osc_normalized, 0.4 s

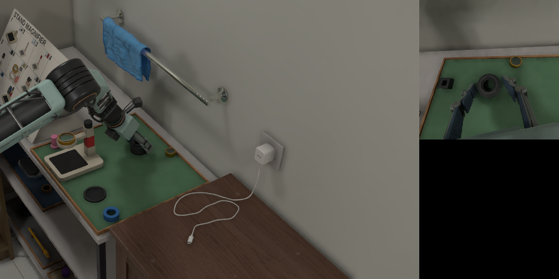R 710 164 783, 56 11 -82, 20 -98 0, 73. Base. Camera -187 -983 1933, 58 54 -61, 73 -68 9

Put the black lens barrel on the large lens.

[-0.005, 0.000, -0.038, 0.000, 0.000, 0.000, -0.06, 0.000, 0.000, 0.000]
